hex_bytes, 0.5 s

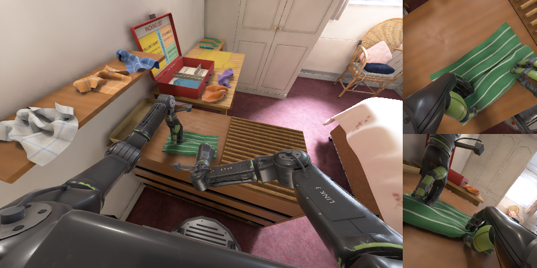R 3 602 378, -4 86 50, 27 -48 84, 11, tips 15 36 123, 21 61 125, 4 64 125, -12 60 122, -27 62 109. L -129 584 431, -3 68 -73, -22 -72 -66, 32, tips 14 -23 124, 21 -70 125, 4 -70 125, -12 -71 122, -27 -73 109. Base. Head 12 50. Camera 1313, 0 77 64, 100 0 0

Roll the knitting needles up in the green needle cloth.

800800800800800800F557FF81D7FD8007E68018007E68008008008007F97D7800814845797A087FC8658248048658008017997F880578C8008007968008027A1801800800800800800
